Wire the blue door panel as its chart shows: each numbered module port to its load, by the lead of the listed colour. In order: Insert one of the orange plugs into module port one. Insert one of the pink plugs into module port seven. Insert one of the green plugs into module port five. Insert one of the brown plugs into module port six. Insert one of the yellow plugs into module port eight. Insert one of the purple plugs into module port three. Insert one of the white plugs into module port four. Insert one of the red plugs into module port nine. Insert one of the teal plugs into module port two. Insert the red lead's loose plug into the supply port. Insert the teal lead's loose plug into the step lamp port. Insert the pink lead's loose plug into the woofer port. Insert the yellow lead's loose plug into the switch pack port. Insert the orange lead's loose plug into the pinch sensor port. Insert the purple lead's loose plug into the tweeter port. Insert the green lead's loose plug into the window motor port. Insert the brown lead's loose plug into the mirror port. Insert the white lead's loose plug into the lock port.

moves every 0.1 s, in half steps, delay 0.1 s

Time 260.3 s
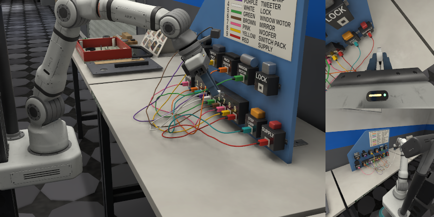C520 R540601538550586491483500401017e429547589

R553484554499464498500
R558496547499466498500
R561508542500468500500
R563522535502470499500
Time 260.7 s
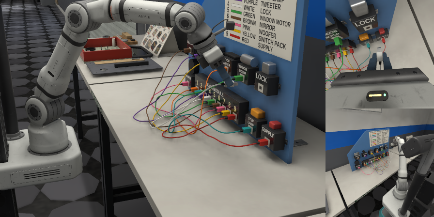C520 R552599549551586504510499400017e438551588

R560530532502472499500
R550528524499478498500
R537524515499484498500
R519512508
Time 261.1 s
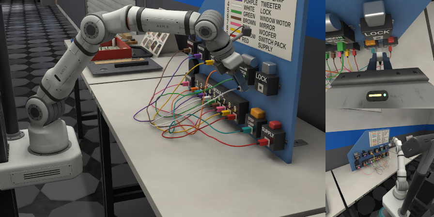C520 R565605555550586515529500404017e451561585

R506504500500498500500
hold
hold
hold
hold
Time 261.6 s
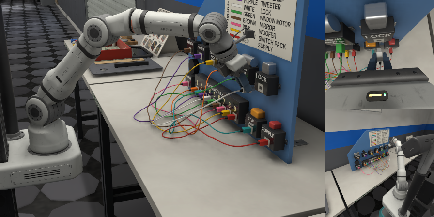C520 R566606555549586515530500405017e452562584

R516498504
R531496506
R533500508500498500500
R524498506
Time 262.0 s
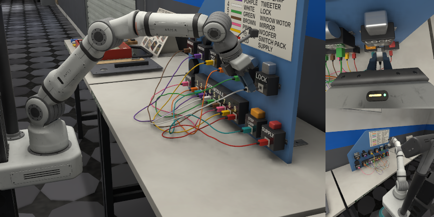C520 R570606556549586515530500405017e455565584

R518498506
R520502507
R520500507
R518500506
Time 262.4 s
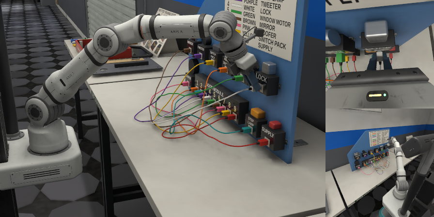C520 R573605557548586516531500405017e461571583

R520500507
hold
R509500504
R505500503
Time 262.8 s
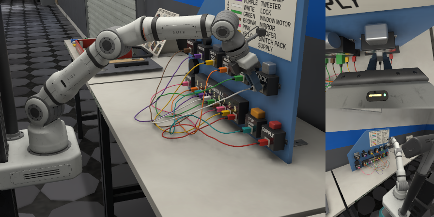C520 R574605557548586516531500405017e462572583

R501500502
R498500501
hold
R498500499
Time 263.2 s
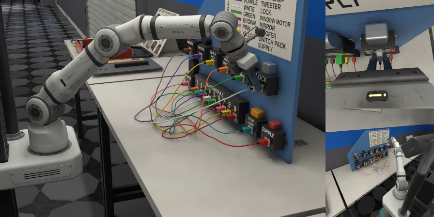C520 R574605557550585516531500405017e460570583

hold
hold
R498500501500500500519
hold
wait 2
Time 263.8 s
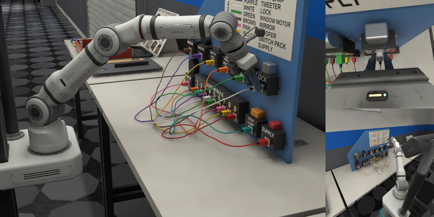C520 R574605558550585516531500405026e460570583

hold
hold
R495490497
R489472497
R475450492
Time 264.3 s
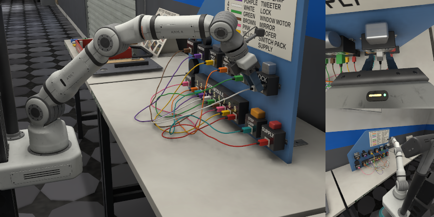C520 R574605557550585516531500405036e460570583

R460434488
R442434482
R424448477
R415460475
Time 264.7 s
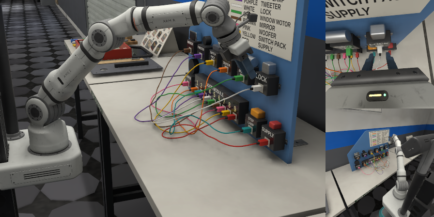C520 R564591554550585516531500405036e450561583

R412468471
R423476475
R442484482
R464490491
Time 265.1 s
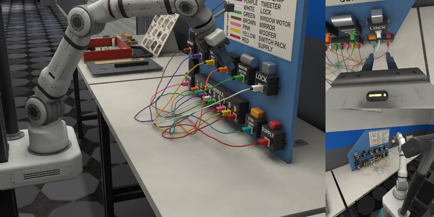C520 R548585549550585516531499405036e439553585

hold
hold
hold
hold
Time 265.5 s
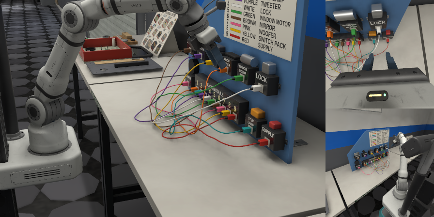C520 R543584548550585516531500405036e435551585

hold
hold
hold
hold
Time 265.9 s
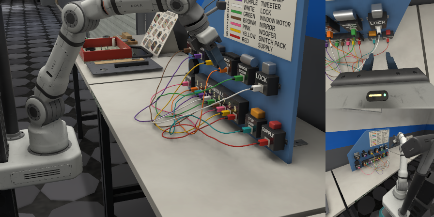C520 R543584548550585516531500405036e436551585

hold
hold
hold
hold
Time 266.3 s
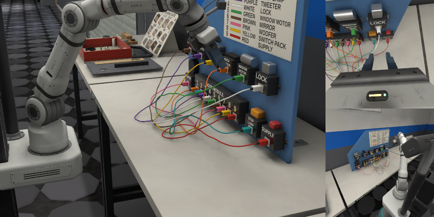C520 R543584548550585516531500405036e436551585

done
